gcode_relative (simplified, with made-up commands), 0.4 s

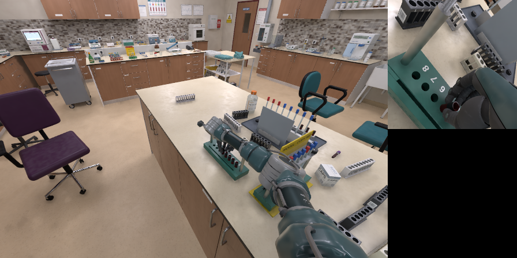R 606 -486 60, -12 3 -99, 28 -96 -6, 6, tips 16 38 124, 22 59 123, 4 59 121, -12 69 122, -27 71 109. Base. Head -29 35. Camera 132 -48 655, 71 -39 -58, -48 -88 0

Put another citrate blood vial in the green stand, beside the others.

G91 G1 X0.0 Y0.1 Z-3.2 A0.0 B0.0 C0.0 S0.0
M100 (thumb) 0.0 -2.6 1.3
M100 (index) 0.5 1.7 0.4
M100 (middle) -0.3 1.2 0.9
